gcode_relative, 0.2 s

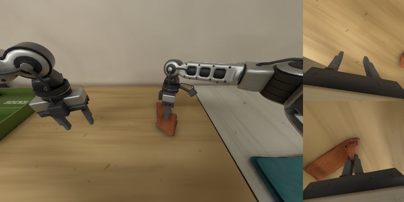R 435 -71 877, -26 6 -96, -93 27 26, 7. L 339 245 947, 0 0 -100, 31 -95 0, 60. Base. Head 0 40. Camera 125 0 1227, 76 0 -65, 0 -100 0

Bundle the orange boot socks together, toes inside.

T1 G91 G1 X9.4 Y-2.2 Z-3.7 A1.4 B3.4 C4.5 S4.4
